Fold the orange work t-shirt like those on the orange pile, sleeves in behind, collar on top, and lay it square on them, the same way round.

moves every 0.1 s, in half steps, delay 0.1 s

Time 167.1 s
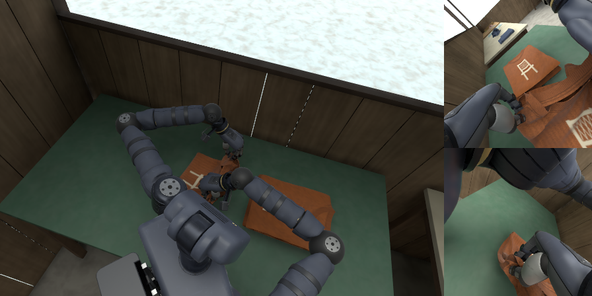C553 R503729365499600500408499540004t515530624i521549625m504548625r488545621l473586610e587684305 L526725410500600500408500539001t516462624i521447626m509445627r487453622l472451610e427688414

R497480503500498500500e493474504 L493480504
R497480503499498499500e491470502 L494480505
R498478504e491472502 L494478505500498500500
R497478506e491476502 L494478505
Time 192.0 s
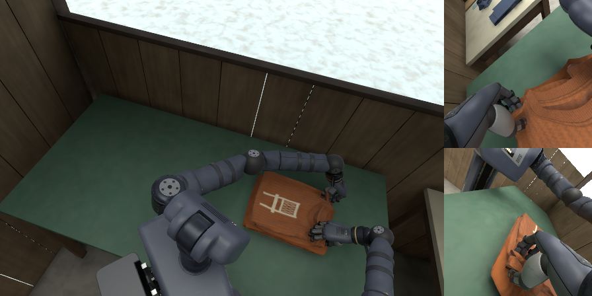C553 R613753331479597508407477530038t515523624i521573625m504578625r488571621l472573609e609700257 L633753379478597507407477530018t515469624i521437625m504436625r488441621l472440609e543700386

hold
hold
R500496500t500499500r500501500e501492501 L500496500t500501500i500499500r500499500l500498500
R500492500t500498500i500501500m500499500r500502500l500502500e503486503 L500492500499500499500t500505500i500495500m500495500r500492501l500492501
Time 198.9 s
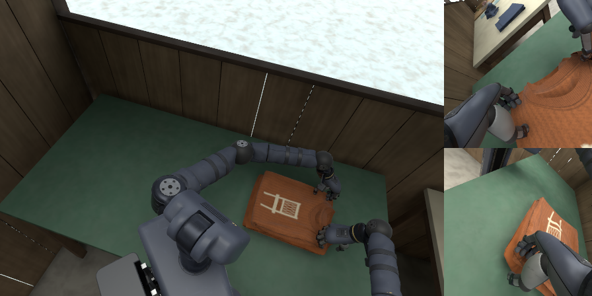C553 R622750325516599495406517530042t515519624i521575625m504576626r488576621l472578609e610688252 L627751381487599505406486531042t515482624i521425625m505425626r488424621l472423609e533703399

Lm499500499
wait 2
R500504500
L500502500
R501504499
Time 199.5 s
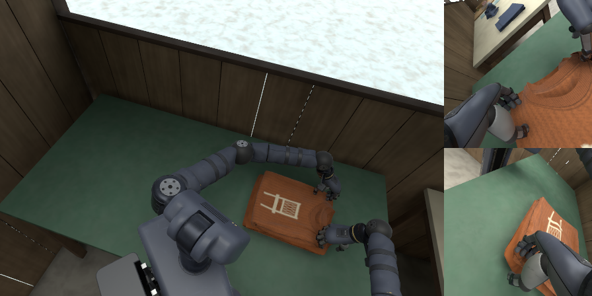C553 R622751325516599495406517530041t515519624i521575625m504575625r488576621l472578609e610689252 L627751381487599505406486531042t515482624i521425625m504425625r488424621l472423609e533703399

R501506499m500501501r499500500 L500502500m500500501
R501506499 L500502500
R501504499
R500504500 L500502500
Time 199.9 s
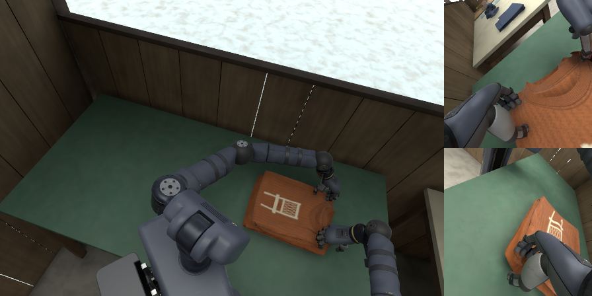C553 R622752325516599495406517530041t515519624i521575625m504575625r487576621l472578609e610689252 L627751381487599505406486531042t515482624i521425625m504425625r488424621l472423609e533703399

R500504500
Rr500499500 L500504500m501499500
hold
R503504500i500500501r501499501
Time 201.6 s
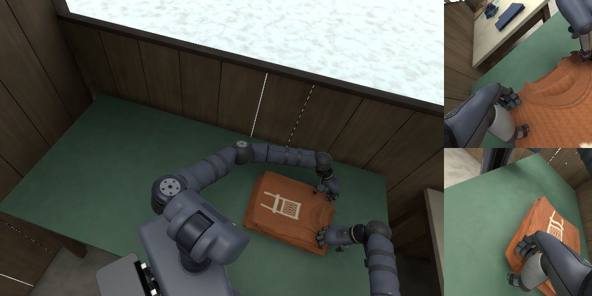C553 R623752325516599495406517530041t515519624i521575625m504575625r488576621l472578609e610690252 L627752381487599504406486531042t515482624i521425625m503425625r488424621l472423609e533703399

R500490500r499500500 L500490500
R500488500500502500500 L500486500
R500484500 L500484500m501500500
R500480500500500503500i500499500 L500482500
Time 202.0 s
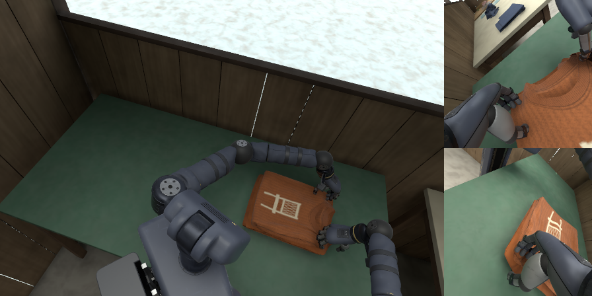C553 R623750325516599495406517531042t515519624i521576625m504576625r487576621l472578609e610689252 L627750381487599504406486531042t515482624i521425625m503424625r488424621l472423609e533703399

R500478500r501500500 L500478500499500499500
R501478501m500499500 L500476500
R500476500500500503500 L499476501
R500474500501500504500 L499474501
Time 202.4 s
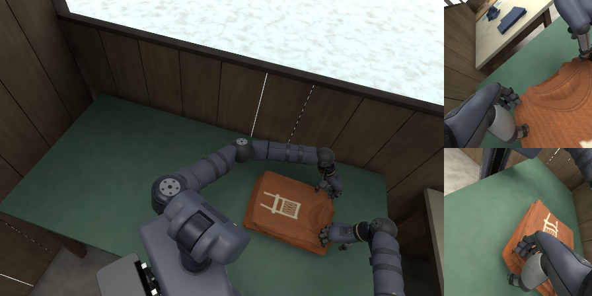C553 R623745325515599495406516531041t515519624i521575625m504575625r488576621l472578609e610687252 L627745381487599504406487531042t515482624i521425625m504424625r488424621l472423609e533701399

R500472500 L499472501499500499500
R503472497501500501500 L496470504499500496500
R506470495501500504500e499482499 L490468507
R509470495501500504500 L487468509500500497500
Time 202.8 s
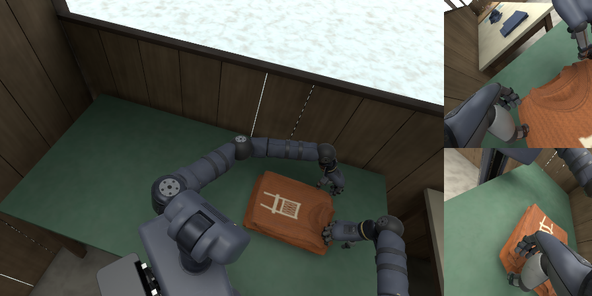C553 R623739325512599496406513531041t515519624i521575625m504575625r488576621l472578609e610685252 L627739381489599503406489531042t515482624i521425625m504424625r488424621l472423609e532698401

R510470493501500504500 L484468512499500496500
R513470491503500506500 L478466515
R516470488503500506500 L475466517497500497500
R518470487500500506500 L474466519497500494500e469484528
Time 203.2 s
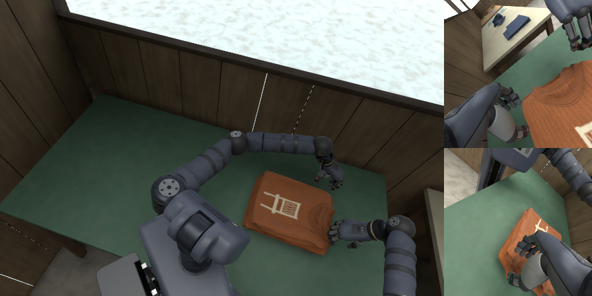C553 R626733323508600498405509531041t515519624i521575625m504575625r488576621l472578609e610683252 L623732384492600503405491531042t515482624i521425625m504424625r488424621l472423609e528696405

R519472488500500506500 L472468520497500494500e466488528
R517474489501500504500 L472470520499500496500
R516476488501500504500 L472474520499500496500
R518476487501500504500 L474474519499500496500
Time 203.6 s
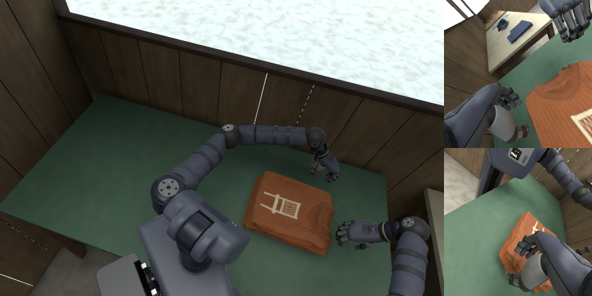C553 R629727320504600498405505531041t515519624i521575625m504575625r488576621l472578609e610681252 L617725388496600501405496531042t515482624i521425625m504424625r488424621l472423609e522694411

R516480488501500504500 L477476516497500497500
R513484491501500504500 L480478516497500497500
R512486492 L482482513
R510488493501500501500 L485486511500500497500
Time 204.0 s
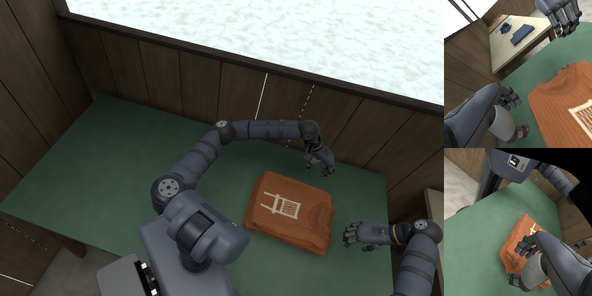C553 R633723318501600500405501531041t515519624i521575625m504575625r488576621l472578609e610680253 L612720392499600500405499531042t515482624i521425625m504424625r488424621l472423609e516693415

L491492505
R501498499
hold
hold
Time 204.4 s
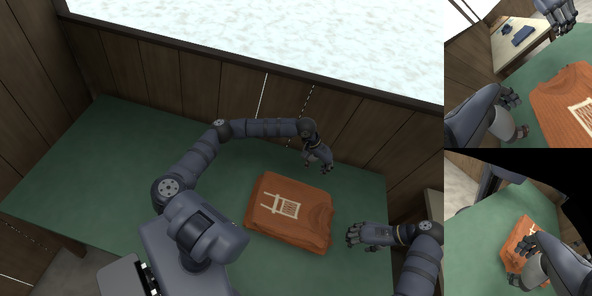C553 R634721317500600500405500531041t515519624i521575625m504575625r488576621l472578609e610680253 L611719393500600500405500531042t515482624i521425625m504424625r488424621l472423609e514693416

R496498498500504500500t500495500i500505500m500505500r500504500l500505500 L491498502500498500500t500504500i500495500m500496500r500495500l500495500
R492496497500506500500t500487500i500513500m500513500r500513500l500513499 L483494505500496500500t500513500i500487500m500487500r500487500l500487500
R489494494500508500500t500479500i500521500m500521500r500518500l500518497 L476492506500494500500t500521500i500479500m500480500r500480501l500481497
R489492494499510501500t501476500i500523500m500525500r500521500l500519494 L473492506500494500500t500525499i500475499m500475500r500477500l500480493
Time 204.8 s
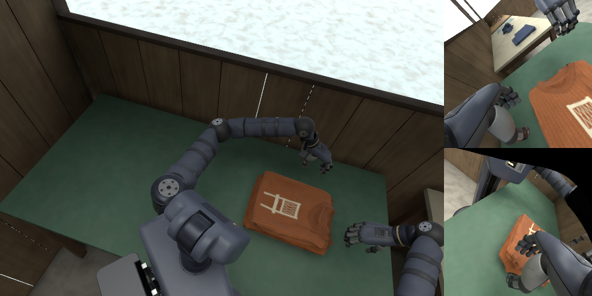C553 R633721317500600500406500534057t515511624i521583625m504583625r488584622l472587609e610680252 L608718394500600500404500529058t515489624i521416626m504416625r488416622l472412609e512693417

R489492494500512500500t501481499m500519500r500519500l500514494 L469492507500492500500t500519499m500481500l501489495
R489494491500514500500i500508499 L467492509499492501500r500490499l500492496
R488494490500514500500t500496499i500504499e497492465 L463490510500490500500i500498499r500495500
R485492489500514500500 L460490510500490500500
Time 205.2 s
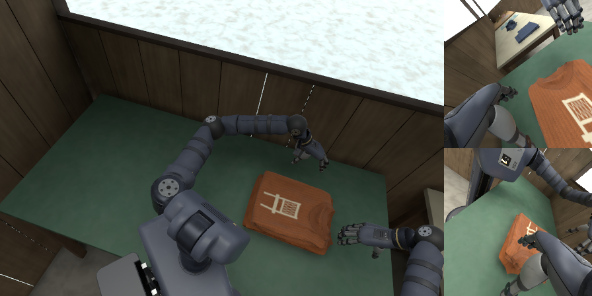C553 R630719315500600499410500543096t515489623i521604625m504606626r488606622l472604603e610679246 L602716396500600500403500523096t515512623i521395624m504394625r487395621l472397603e506693420

R483492491500516500500 L456488511500490500500
R482490489501518501500 L453490511499488501500
R484490488501520501500 L451490512500488500500
R482490487500520500500 L450488511500488500500e448486515
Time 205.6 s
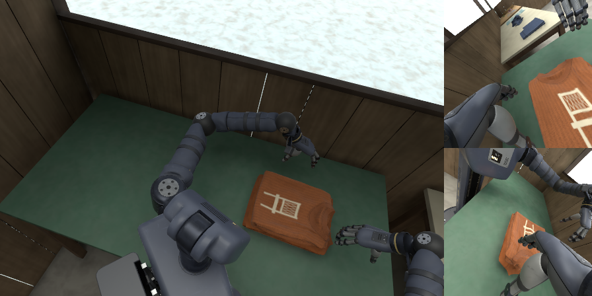C553 R627718313500600500416500554096t515488623i521605625m504606626r488606622l472604602e609678238 L592714398500600500401500514096t515512623i521394624m504394625r487393622l472396602e497692423

R481490485500520500500 L446488512500486500500e447486513
R481490485500520500500 L443490515499484501500
R481490485501522501500e489492456 L443492515499486501500
R481488485501524501500 L441492513501486501500
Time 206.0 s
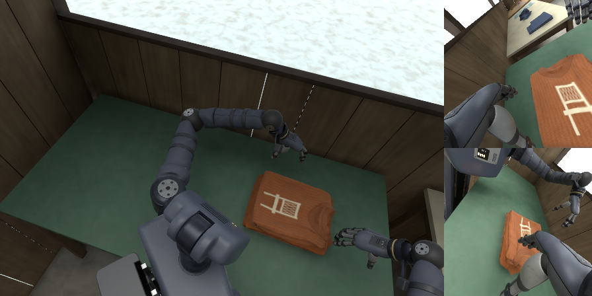C553 R623716310500600500425500566096t515488623i521605625m504606626r488606622l472604602e608678230 L580712401500600500400500504096t515512623i521394624m504394625r487393622l472396602e485691426

R479490484500524500500 L439494513501484501500
R479490484500524500500 L437494514500484500500
R482490484500524500500 L437494517500484500500
R482490484500524500500 L436496516499484501500
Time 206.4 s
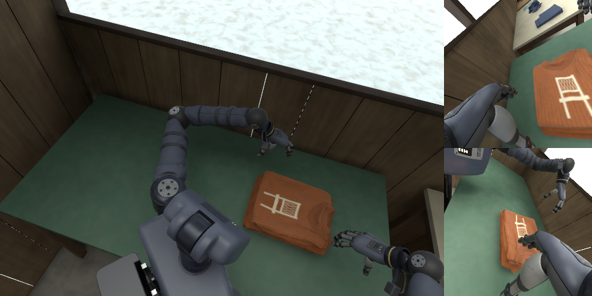C553 R618713307500600500439500579096t515488623i521605625m504606626r488606622l472604602e605676220 L566710404500600500400500492096t515512623i521394624m504394625r487393622l472396602e472689427

R481490482500524500500 L437496514499484501500
R481490482500524500500 L437496514500484500500
R482492481500524500500 L436496513500484500500
R484492482500526500500 L436496513500484503500
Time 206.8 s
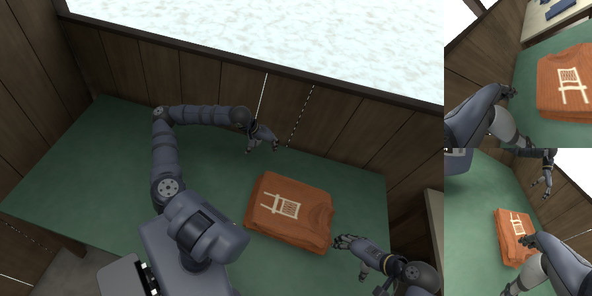C553 R614711303500600500454500589096t515488623i521605625m504606626r488606622l472604602e601676212 L553710408500600500402500479096t515512623i521394624m504394625r487393622l472396602e458689426

R484492482500526500500 L437498514500486503500
R484492482500524500500e480494469 L440498515500486500500
R485492484500522500500e480494469 L441498513500484500500
R485492484501522501500 L441496513500486500500
